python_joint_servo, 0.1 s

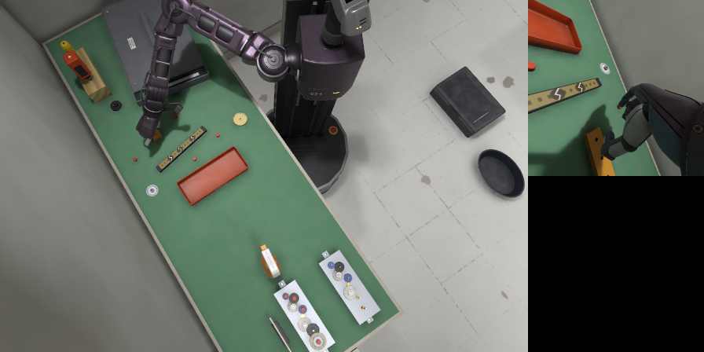R joints 72 129 -112 108 60 -17 27, 156 -586 920, -7 -13 -99, 89 -46 0, 31, tips 13 10 91, 13 70 91, 5 36 62, -8 34 55, -18 33 50. Torso joints 703. Base. Camera 665 -222 2234, -25 1 -97, 6 100 0
arm.servo_j([1.255, 2.259, -1.958, 1.884, 1.052, -0.303, 0.463])
arm.gripper.move(0.031)
arm.move_thumb(0.013, 0.010, 0.091)
arm.move_index(0.013, 0.070, 0.091)
arm.move_middle(0.005, 0.036, 0.062)
arm.move_ring(-0.008, 0.034, 0.055)
arm.move_little(-0.018, 0.033, 0.050)
torso.move(0.703)
base.move(0.000, 0.000, 0.000)

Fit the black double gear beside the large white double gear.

arm.servo_j([1.207, 2.259, -1.963, 1.767, 1.137, -0.264, 0.476])
arm.move_index(0.013, 0.069, 0.091)
arm.move_middle(0.005, 0.037, 0.061)
